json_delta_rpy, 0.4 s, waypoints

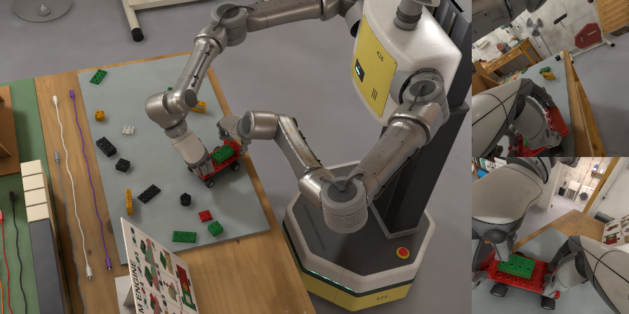R 631 54 55, -27 -12 -96, -27 96 -4, 0, tips 18 39 123, 19 62 124, 7 47 80, -11 43 71. L 526 6 74, -4 -8 -100, -39 92 -6, 54, tips 13 -15 134, 26 -82 135, 7 -88 136, -11 -47 60. Base. Camera 951 1218 1518, -22 -61 -76, -96 29 4

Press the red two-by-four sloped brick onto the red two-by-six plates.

{"right": {"position": {"x": -1.4, "y": -0.6, "z": -4.5}, "rotation": {"roll": -0.3, "pitch": 0.2, "yaw": 0.0}, "grip": 0.03, "thumb": {"thumb_x": -0.2, "thumb_y": -0.3, "thumb_z": 0.0}, "index": {"index_x": -1.9, "index_y": 7.0, "index_z": 3.8}, "middle": {"middle_x": -0.9, "middle_y": 0.1, "middle_z": -0.3}, "ring": {"ring_x": 0.0, "ring_y": -0.1, "ring_z": 0.0}}, "left": {"position": {"x": 0.3, "y": 0.3, "z": -17.1}, "rotation": {"roll": 0.1, "pitch": 0.0, "yaw": -0.2}, "grip": 0.37, "thumb": {"thumb_x": 3.0, "thumb_y": -36.7, "thumb_z": -9.1}, "index": {"index_x": -2.0, "index_y": 15.2, "index_z": -2.1}, "middle": {"middle_x": -0.1, "middle_y": 21.3, "middle_z": -5.2}, "ring": {"ring_x": 0.0, "ring_y": -0.1, "ring_z": 0.0}}}
